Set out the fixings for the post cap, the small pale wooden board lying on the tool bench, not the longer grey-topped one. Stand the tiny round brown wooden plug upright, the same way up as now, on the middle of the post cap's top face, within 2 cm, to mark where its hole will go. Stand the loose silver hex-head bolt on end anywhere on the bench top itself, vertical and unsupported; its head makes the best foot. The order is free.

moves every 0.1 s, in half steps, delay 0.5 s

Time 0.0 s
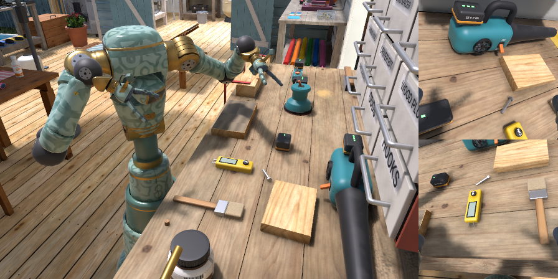C532 R463586434582558503484527405083t500451596i500549597e393612424 L552591488548552429435468432083t500550596i500451597e516608564

R498498501 L498498501
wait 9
Le501512491
Le504528473
R496500501 Le504538463
Le505538458
L497498503e504536456
Lt500499500i500501500e505536452
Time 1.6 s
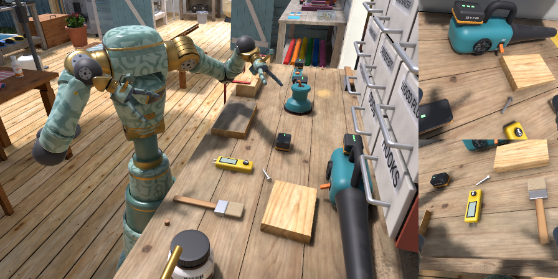C532 R463586434582558503484527405083t500451596i500549597e393612424 L552591488549552429435468432083t500550596i500451597e516609563

L494500489502504499500t500491499i500511497e513518462
L489500468506508498500t500488496i500512496e523494480
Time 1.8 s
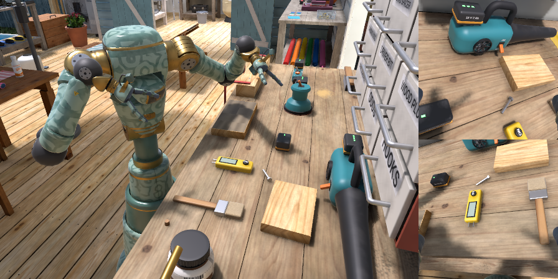C532 R463586434582558503484527405083t500450596i500549597e392612424 L552591488548552429435468432083t500550596i500451597e516613559

L482502445512514498500t500489494i500512493
L473504425516520499500t500491492i500512490
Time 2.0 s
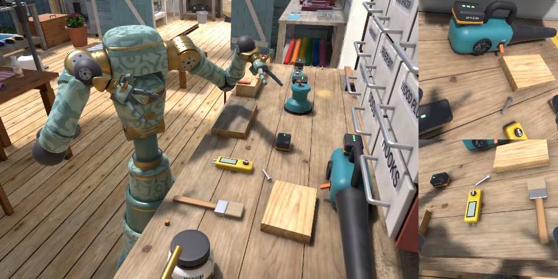C532 R462586434582558503484527405083t500451596i500549597e392612424 L552591488548552429435468432083t500550596i500451597e516618555

L464508411518524498500t500487491i500511491
L455512408518526498500t500489493i500510494
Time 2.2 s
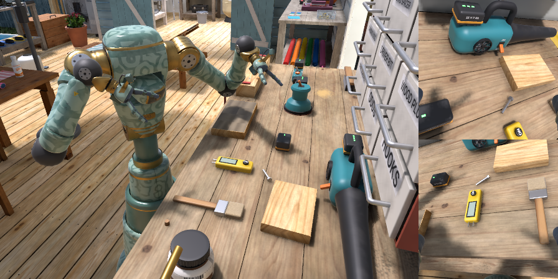C532 R462586434582558503484527405083t500450596i500549597e392612424 L551591487548552429434468432082t500547597i500454597e517620550

L451516415516524499500t500492496i500510497
L451520428516520499500t500491498i500508499e551420464
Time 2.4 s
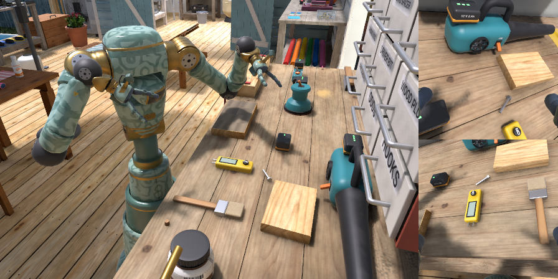C532 R462586434582558503484527405083t500450596i500549597e392612424 L550591483546554429431471434067t500540595i500462595e521617549

L453522435516518499500t500490499i500503499e536466437
L448528433517520501500t500495500i500503500e518518403
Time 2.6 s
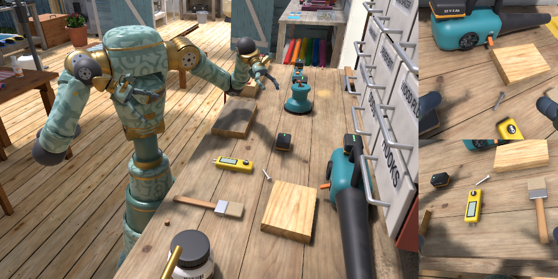C532 R462586434582558503484527405083t500450596i500549597e392612424 L547592474540558429426475438054t500534590i500469589e528610547

L437530424519524500500t500494498i500512495
L430532422518526498500t500488493i500523485
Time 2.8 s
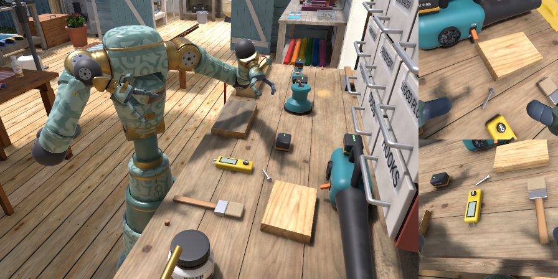C532 R463586434582558503484527405083t500450596i500549597e392612424 L542594463534563430420480444040t500526585i500475585e535601543

L428532423518524496500t500481486i500527474
L427534427518524498500t500505503i500492505
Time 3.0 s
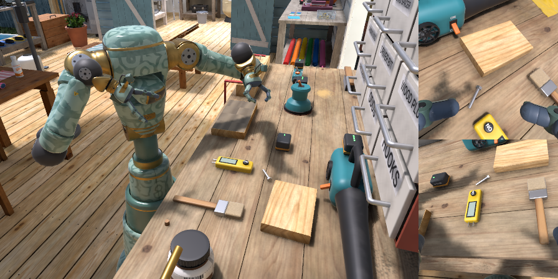C532 R462586434582558502484527405083t500450596i500549597e392612424 L536597454528568432415485449028t500520584i500480585e539596537

L427538432518524498500t500511506i500484510
L427540434518524498500
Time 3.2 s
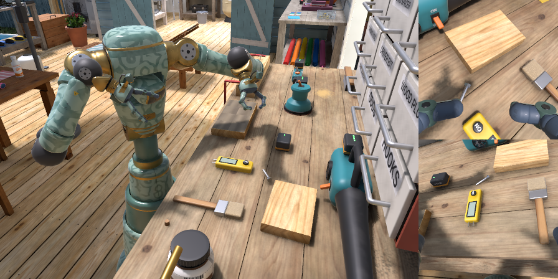C532 R463586434582558503484527405083t500450596i500549597e392612424 L529600446523573435411488456023t500517584i500483584e540601524

L426542436518524498500i500488506
L427544438518524498500
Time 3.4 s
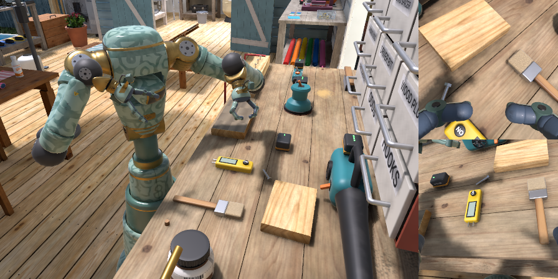C532 R463586434582558503484527405083t500450596i500549597e392612424 L524603440519576437408491462004t500510580i500495577e538604512

L427546440519526500500
L428548442519524500500
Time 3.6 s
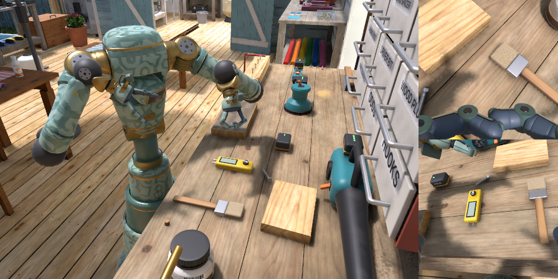C532 R462586434582558503484527405083t500450596i500549597e392612424 L514609430513581443404495472007t500512583i500494579e534607501

L428550442516522499500e448496437
L429554446512516498500e446498444
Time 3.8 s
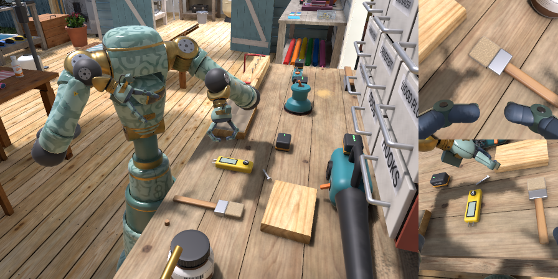C532 R462586434582558503484527405083t500450596i500549597e392612424 L505613423508585448402497480022t500517584i500485583e529608492

L432558449506510500500e441504454
L442558452e437514464
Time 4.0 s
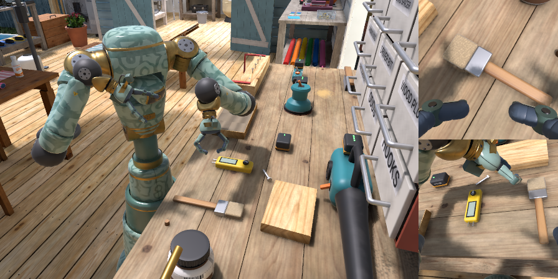C532 R462586434582558503484527405083t500450596i500549597e392612424 L497619416504589454401499490024t500518584i500483585e524609484

L453558461e441516473
L470548474
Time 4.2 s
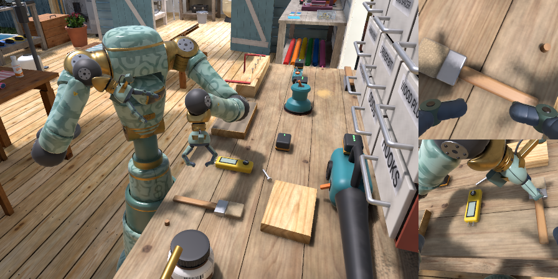C532 R462586434582558503484527405083t500450596i500549597e392612424 L491623411501591458400500496025t500518584i500482585e518609477

R501498504 L484532484
L494516494
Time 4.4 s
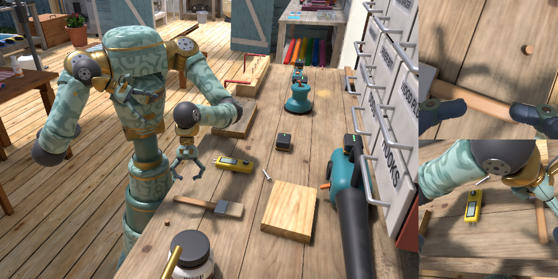C532 R462586434582558503484527405083t500450596i500549597e392612424 L483629405500593462400500502025t500518584i500482585e511609472

L498504501500500500500
L501498504
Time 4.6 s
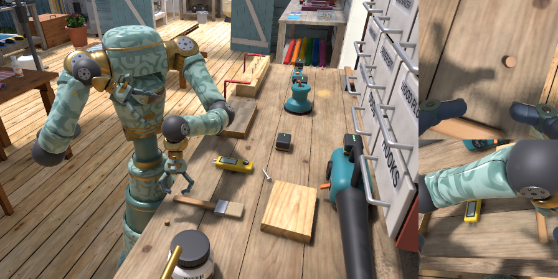C532 R462586434582558503484527405083t500450596i500549597e392612424 L477636399499593463400500503025t500518584i500482585e505611470

hold
hold
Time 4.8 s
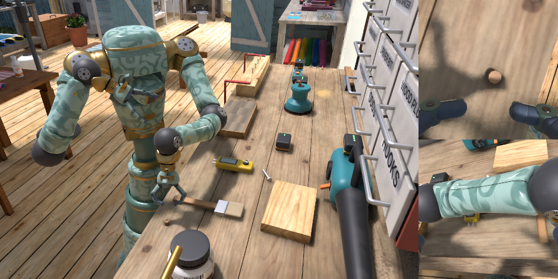C532 R462586434582558503484527405083t500450596i500549597e392612424 L474641397499593462400500503025t500518584i500482585e502612469

hold
L502496506
